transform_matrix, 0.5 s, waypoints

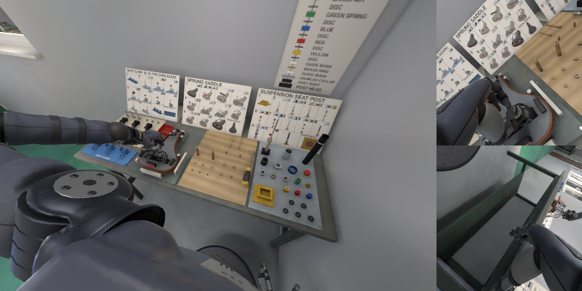R 229 -164 702, 95 -2 -30, -5 98 -22, 96, tips 15 -12 123, 21 106 124, 4 106 125, -13 107 122, -28 104 102. L 342 505 921, 0 0 -100, -99 -13 0, 0, tips 19 -36 106, 19 -57 108, 6 -44 63, -10 -42 56, -22 -41 51. Head 32 49. Camera 116 41 1448, 56 35 -75, 52 -85 0
right matrix: -0.294 -0.047 0.955 0.229 -0.221 0.975 -0.020 -0.164 -0.930 -0.217 -0.297 0.702; gripper: 0.096; thumb: 0.015 -0.012 0.123; index: 0.021 0.106 0.124; middle: 0.004 0.106 0.125; ring: -0.013 0.107 0.122; little: -0.028 0.104 0.102
left matrix: 0.130 -0.992 0.000 0.342 -0.992 -0.130 0.001 0.505 -0.001 0.000 -1.000 0.921; gripper: 0.000; thumb: 0.019 -0.036 0.106; index: 0.019 -0.057 0.108; middle: 0.006 -0.044 0.063; ring: -0.010 -0.042 0.056; little: -0.022 -0.041 0.051
head: 0.551 0.849

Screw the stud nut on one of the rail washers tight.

right matrix: -0.295 -0.047 0.954 0.229 -0.221 0.975 -0.021 -0.164 -0.930 -0.217 -0.298 0.702
left matrix: -0.076 -0.997 -0.005 0.342 -0.997 0.076 0.000 0.505 0.001 0.005 -1.000 0.921; thumb: 0.019 -0.042 0.103; index: 0.020 -0.049 0.103; middle: 0.006 -0.045 0.063; ring: -0.011 -0.043 0.056; little: -0.022 -0.042 0.051
